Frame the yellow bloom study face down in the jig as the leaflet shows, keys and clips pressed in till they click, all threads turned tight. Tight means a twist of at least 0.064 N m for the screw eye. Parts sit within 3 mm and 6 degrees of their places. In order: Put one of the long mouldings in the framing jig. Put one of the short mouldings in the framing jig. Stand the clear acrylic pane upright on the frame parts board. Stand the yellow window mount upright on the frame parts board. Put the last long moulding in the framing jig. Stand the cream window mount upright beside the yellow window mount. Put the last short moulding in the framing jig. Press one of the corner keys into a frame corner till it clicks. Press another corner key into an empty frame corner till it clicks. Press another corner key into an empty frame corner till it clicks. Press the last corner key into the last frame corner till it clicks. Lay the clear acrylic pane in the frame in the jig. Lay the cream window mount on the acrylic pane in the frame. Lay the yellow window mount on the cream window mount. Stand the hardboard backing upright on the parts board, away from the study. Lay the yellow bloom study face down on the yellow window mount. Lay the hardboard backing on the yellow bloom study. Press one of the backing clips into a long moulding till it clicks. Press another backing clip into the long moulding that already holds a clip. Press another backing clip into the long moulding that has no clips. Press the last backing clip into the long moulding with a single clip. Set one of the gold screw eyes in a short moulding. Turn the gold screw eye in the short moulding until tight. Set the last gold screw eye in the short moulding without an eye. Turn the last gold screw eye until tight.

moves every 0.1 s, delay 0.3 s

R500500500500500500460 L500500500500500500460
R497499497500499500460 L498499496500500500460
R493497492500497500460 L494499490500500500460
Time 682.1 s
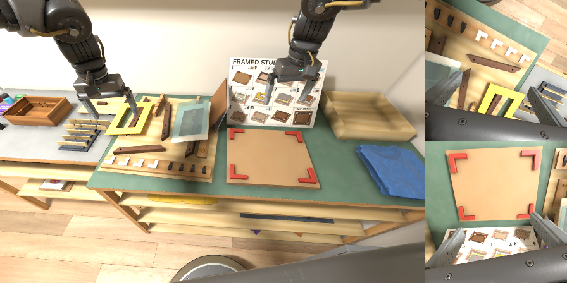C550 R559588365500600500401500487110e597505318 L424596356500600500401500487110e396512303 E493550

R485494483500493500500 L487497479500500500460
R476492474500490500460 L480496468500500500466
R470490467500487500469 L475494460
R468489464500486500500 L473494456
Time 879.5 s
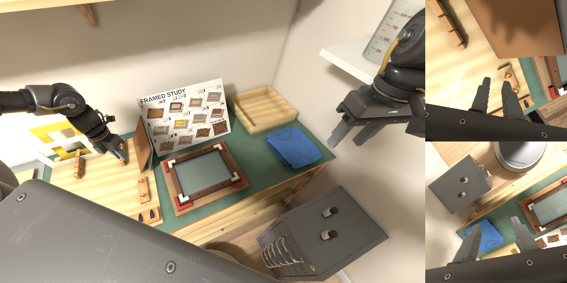C552 R575580310500600500400500492051e617494266 L404655349516599495593483467021e364554311 E520552

L438486513503522505500
L438485514503522505500
L439485514504521505500
L438485514504521505500
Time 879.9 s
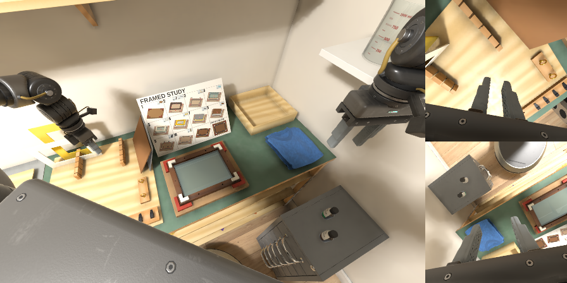C552 R575580309500600500400500492051e617494266 L379649354509599495580490440021e360553305 E520552

Re500500500 L439486514505522505500e502494504
L440487514505521504500
L447491513505519504500
L456499510503515503500
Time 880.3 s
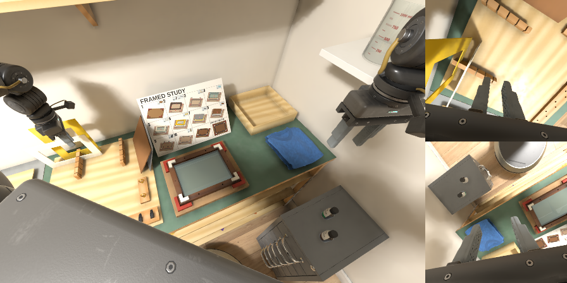C552 R575580309500600500400500492051e617494266 L355643359503600498559497419021e359553303 E520552

L472511508502510503500
L486519505501505502500
L494516502
L498507501501501501500
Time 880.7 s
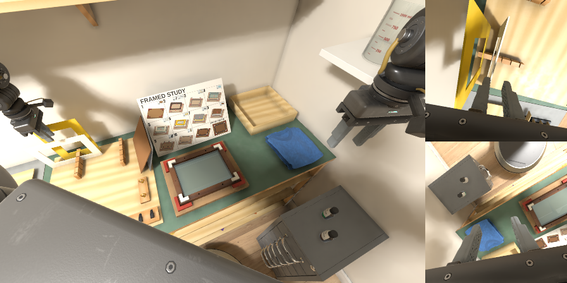C552 R575580310500600500400500492051e617494266 L335641363500600504538503408021e361551308 E520552

hold
hold
hold
hold
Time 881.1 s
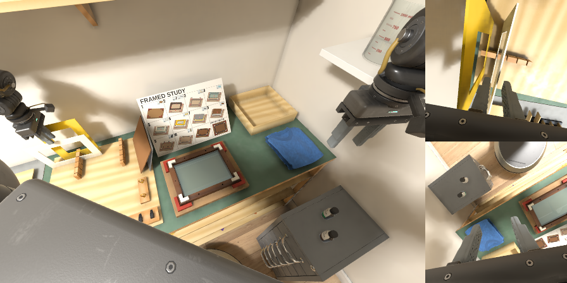C552 R575580309500600500400500492051e617494266 L333646363499600504535505406021e364553311 E520552

hold
L500500501
L500499501
hold
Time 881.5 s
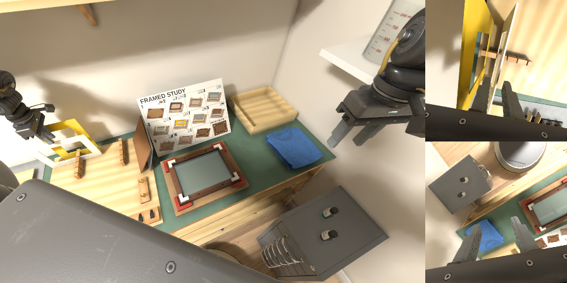C552 R575580309500600500400500492051e617494266 L333646364498600505535505406021e363553310 E520552

hold
hold
L502506499
L503512499501499501500
L502517499
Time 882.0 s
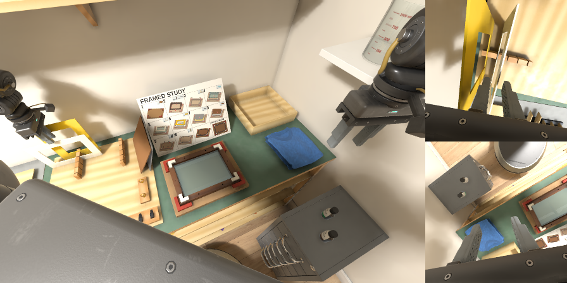C552 R575580309500600500400500492051e617494266 L333646364498600505535505406021e364553311 E520552

L501516500
L500510500
hold
hold
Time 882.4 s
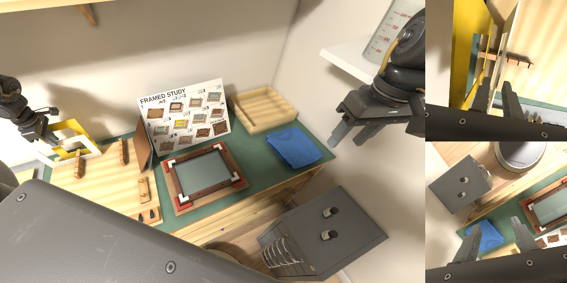C552 R575580310500600500400500492051e617494266 L333651364498600506535506407021e363555310 E520552

L500499499500500500480
hold
L500500500
hold
hold
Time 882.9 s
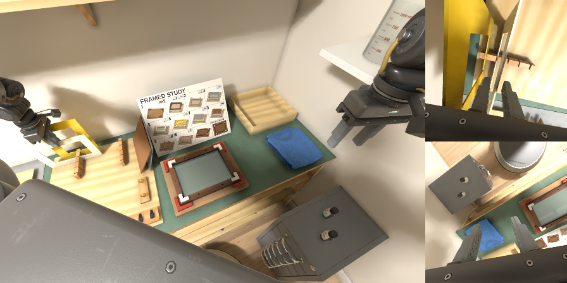C552 R575580309500600500400500492051e617494266 L334653364498600506535506407021e364556311 E520552

hold
L499496500
L499490500
L499481500500500499500
L499475501
